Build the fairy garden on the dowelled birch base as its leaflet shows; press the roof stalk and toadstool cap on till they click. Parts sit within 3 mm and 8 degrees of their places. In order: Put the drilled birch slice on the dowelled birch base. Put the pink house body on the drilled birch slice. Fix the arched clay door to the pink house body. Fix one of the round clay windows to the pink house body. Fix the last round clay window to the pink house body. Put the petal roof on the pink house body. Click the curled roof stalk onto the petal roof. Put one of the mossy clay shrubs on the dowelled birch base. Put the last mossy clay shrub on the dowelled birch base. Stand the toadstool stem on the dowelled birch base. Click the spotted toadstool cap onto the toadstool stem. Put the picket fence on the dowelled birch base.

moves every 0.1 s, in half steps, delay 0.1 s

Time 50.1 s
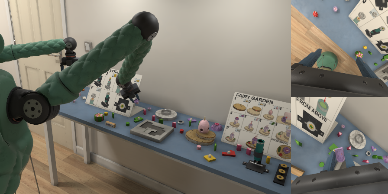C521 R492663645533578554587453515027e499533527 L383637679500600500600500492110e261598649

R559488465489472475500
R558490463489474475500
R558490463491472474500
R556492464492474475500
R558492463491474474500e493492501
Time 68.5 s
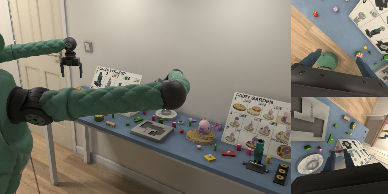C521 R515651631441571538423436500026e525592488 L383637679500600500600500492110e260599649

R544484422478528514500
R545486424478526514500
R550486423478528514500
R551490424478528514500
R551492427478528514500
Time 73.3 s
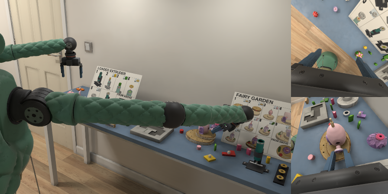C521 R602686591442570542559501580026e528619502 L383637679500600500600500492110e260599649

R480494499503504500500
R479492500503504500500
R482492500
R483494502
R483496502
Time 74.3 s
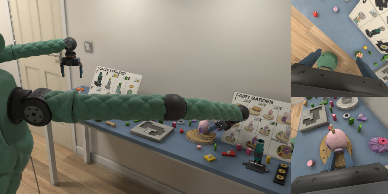C521 R598686595443569544561500579026e528611501 L383637679500600500600500492110e260599649

hold
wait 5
R490496495
hold
hold
R490496495500500500509
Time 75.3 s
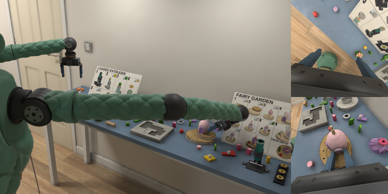C521 R597686595443569544561500579026e528610501 L383637679500600500600500492110e260599649

hold
hold
hold
hold
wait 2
R498484489 L495500497503504500460
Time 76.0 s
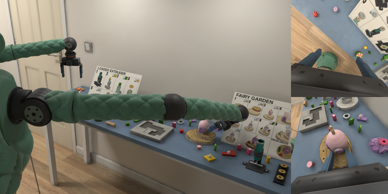C521 R597686595443569544561501579035e528610501 L383637679500600500600500492110e260599649

R506472482 L490504495503510500460
R507448481 L482508494504520502460
R504424483 L475514495507528502460
R500398487 L471518494508532503470
R494384490 L469522492510536505500
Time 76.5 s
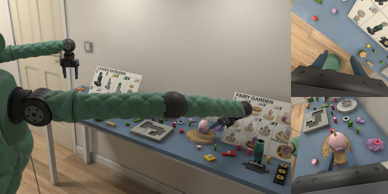C521 R601675592443569544562501579035e527603500 L379640678499600504597502475070e255600649

R491382492e500486497 L472524498511536506500
R489382496e500496497 L474528504509536508500
R484386500 L479528510508536506500
R477388504 L482528516509538508500
R457388511 L482528519508538509500e503502500
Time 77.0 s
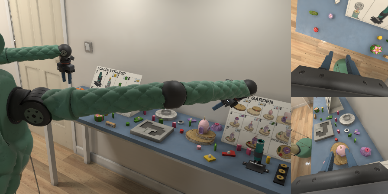C521 R600645592443570544562501579035e526591496 L373648680496599514583511445040e250602648

R439400518 L483526520508536509500
R423418524502500499500 L483522520508536509500
R411432529 L486526520509536511500
R401448532 L488526523508536512500
R395460535 L490528525508536512500
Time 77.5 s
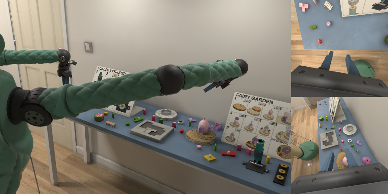C521 R585624598444570544562500579035e521576488 L369655685493597522561522424040e248602648

R394472536 L490526525508536512500
R391478536 L488526523509536513500
R388484536 L490524525507536515500e515498503
R389488537 L490522525507534515500e518496503
R389494537 L491524526507534515500e515500503
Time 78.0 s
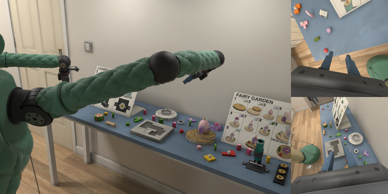C521 R557617607444570544562500579035e515562479 L367663692490595531529533410040e248603648

R389498537 L490526525506536516500
R391496539e499494508 L491524526506534516500
R388496539 L491524526507534518500
R391496536 L492522525507534518500
R393496535 L492522525506534519500
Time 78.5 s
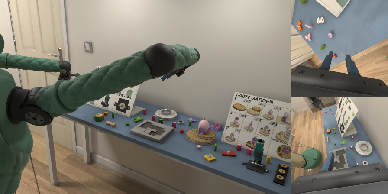C521 R528616617444570544562500579035e511556476 L365670699487591540493539408040e249602648

R391492536 L492522528506532519500
R389492537 L492522528506532519500
R388492539 L494520529505532522500e523496502
R389490537 L494520529505532522500e530496504
R394486536 L496520530505532522500e530500504
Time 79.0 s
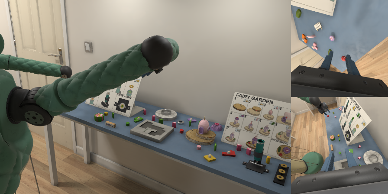C521 R499615627444570544562500579035e509550479 L363677707484586548459539417040e252601648

R395480535 L497520527505532522500e530502504
R395476535 L498520528504530523500
R401470532 L501514531504530523500
R414470529 L505512533504530523500
R433474521 L509510532504528523500
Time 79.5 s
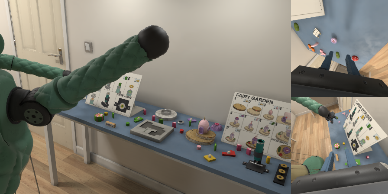C521 R471610636444570544562500579035e505542488 L363683716482581556430529435040e257599649

R454480514e503496537 L513504534504530526500
R472488508 L516500531504528526500
R486492502 L519496531504528526500
L516500528502526524500
R496496498 L511506519503522521500
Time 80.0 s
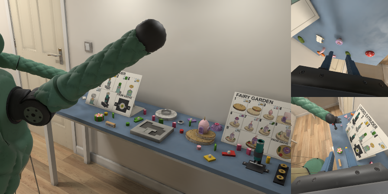C521 R461607640444570544562500579035e503538492 L367685725479574563410511457040e267597649

L504512510503516516500
L501516502502510509500e527510501
L497518500
L499510498
hold
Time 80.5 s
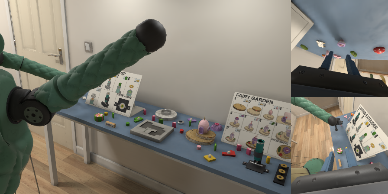C521 R460607640443570544562500579035e503538492 L369689728478571567405500469040e272597649

hold
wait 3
L497494497
hold
L497494497
hold
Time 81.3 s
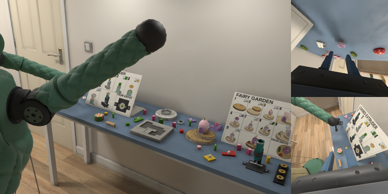C521 R461607640443570544562500579035e503538492 L369689728478571567405500469040e272597649

hold
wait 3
L499508498
L498518501
L498524501501500502500
L499522498
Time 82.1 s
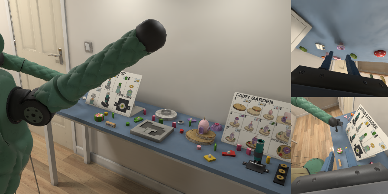C521 R461607640443570544562500579035e503538492 L369692729478571567405500469040e273599649

L499520496500500500500
L497516497
hold
L499500498
hold
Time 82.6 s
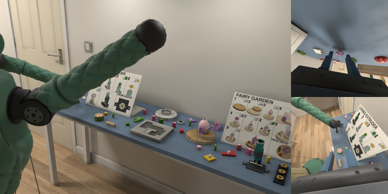C521 R460607640443570544562500579035e503538492 L369697728478571567405500469040e274602650

L499498498500500500497
hold
L497496497500500500497
L497496497500500500497
L497496500500500500497
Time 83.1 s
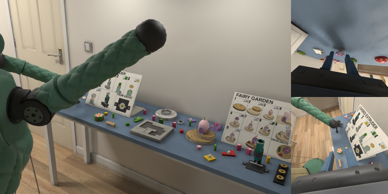C521 R461607640443570544562500579035e503538492 L369697728478571567405500469034e274602650

L499496498500500500497
L499496498500500500497
L499496498500500500497
L499496498500500500497
L497496497502500499497
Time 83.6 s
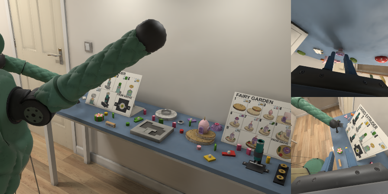C521 R461607640443570544562500579035e503538492 L369697729478571567405499469027e274602650

L496498498502500499497
L497498500500500500500
hold
hold
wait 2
L497484497
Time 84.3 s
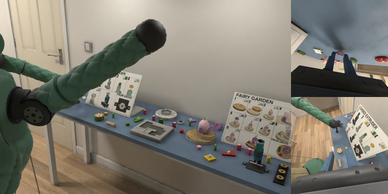C521 R461607640443570544562500579035e504538492 L369697729478571567405500469026e274602650

L496470495
L491448489507500496500e493478498
L483432477512498492500e478464496
L468424457518498487500e452456494
L455428439525498483500
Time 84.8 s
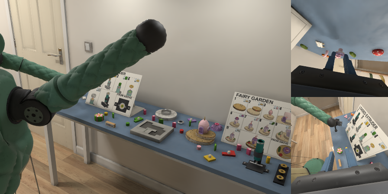C521 R461607640443570544562500579035e503538492 L367687726479568570405503469026e270595649

L447428432528500481500
L448430431528500481500
L448430431527500482500
L454434434524500482500e442476484
L460444445521500485500e451482487
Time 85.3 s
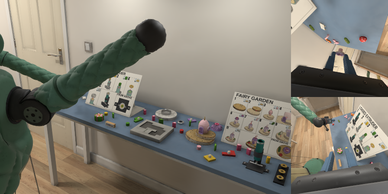C521 R460607640443569544562500579035e504538492 L355669709489552585407526473026e248584645

L466452455518500487500e460492490
L477468470511500491500e476496494
L484480482506500495500
L492490491
hold
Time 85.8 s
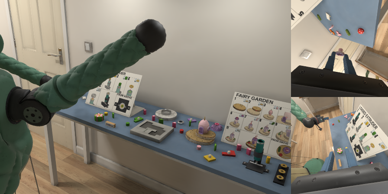C521 R460607640443570544562500579035e504538492 L348658698495541591411539477026e237580641

hold
hold
L496496498502500499500 B500499499
B501496495
L499498498 B502491487
B504484477
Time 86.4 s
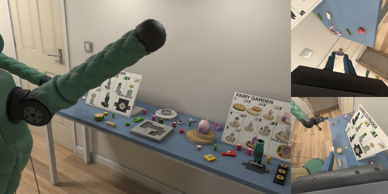C521 R462607640444570545562500578035e504538491 L349658698495540592411540478026e238580642

B506477469
B507470460
B508465452
B509459443
B510455438
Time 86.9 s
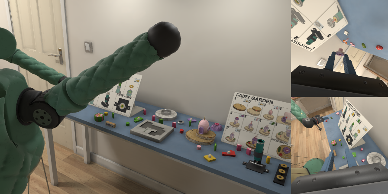C521 R493607624450570551572500570035e517539471 L389658696507540591409540490026e272580654

B511451433
B511448429
B511446427
B511445426
B511447427
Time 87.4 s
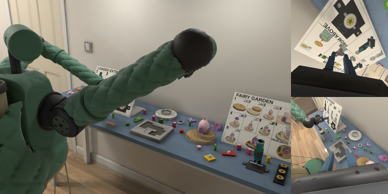C521 R547607581464569562587500550035e532539427 L464658677529540587409540512026e340580665

B511449429
B510452434
B510453436
B509458444
B508463450
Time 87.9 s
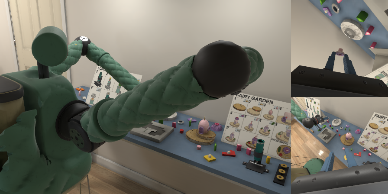C521 R590607525481569569596500527035e536538380 L533658638550540577415540535026e410580659

B507469458
B506475466
B505482475
B503489484
hold
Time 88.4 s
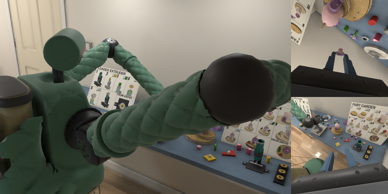C521 R607607488491569571599500512035e533538353 L568658609561540569421540547026e449580647

hold
hold
hold
hold
L500500500496500498500 B500500500
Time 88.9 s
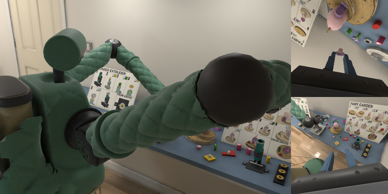C521 R608606486492570571599500511035e533538351 L570658607562540568422540548026e453580646

L497502503490500495500
L497504505482502492500
L497508508474502488500
L498514510468502488500
L498516507465500488500
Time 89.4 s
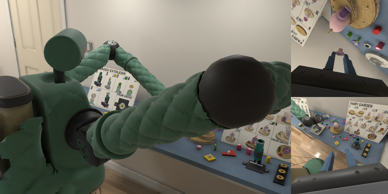C521 R608607485492569571599500511035e533538351 L571660607565544562425550543026e448584650

L501514504463500487500e468542525
L504514505461500489500
L504516505462500490500
L501514504464498492500
L501516504461498491500
